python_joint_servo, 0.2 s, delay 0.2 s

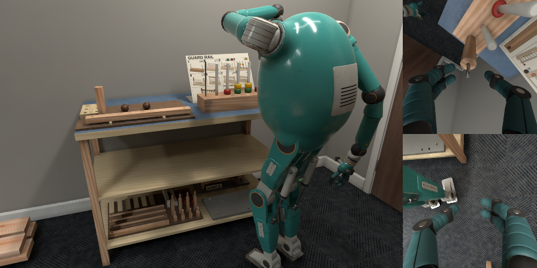R joints -33 17 -15 51 136 -15 -15, -98 -324 413, 30 13 -94, -24 -95 -21, 39, tips 0 -29 145, 12 28 147, -12 28 147. L joints 110 3 -63 80 89 -82 -62, 308 -264 1076, 6 -30 -95, 96 29 -3, 54, tips 0 36 146, 12 -35 147, -12 -35 147. Torso joints 485. Base. Camera -697 1055 1237, 74 -56 -37, -61 -79 -1
right.servo_j([-0.574, 0.303, -0.254, 0.898, 2.377, -0.259, -0.256])
right.gripper.move(0.039)
right.move_thumb(0.000, -0.029, 0.145)
right.move_index(0.012, 0.028, 0.147)
right.move_middle(-0.012, 0.028, 0.147)
left.servo_j([1.927, 0.059, -1.095, 1.398, 1.561, -1.429, -1.087])
left.gripper.move(0.054)
left.move_thumb(0.000, 0.036, 0.146)
left.move_index(0.012, -0.035, 0.147)
left.move_middle(-0.012, -0.035, 0.147)
torso.move(0.485)
base.move(0.000, 0.000, 0.000)

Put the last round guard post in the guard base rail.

right.servo_j([-0.574, 0.303, -0.255, 0.898, 2.377, -0.258, -0.255])
right.gripper.move(0.040)
right.move_index(0.012, 0.028, 0.146)
right.move_middle(-0.012, 0.028, 0.146)
left.servo_j([2.053, 0.258, -1.068, 1.616, 1.611, -1.626, -0.290])
left.gripper.move(0.055)
left.move_thumb(0.000, 0.037, 0.146)
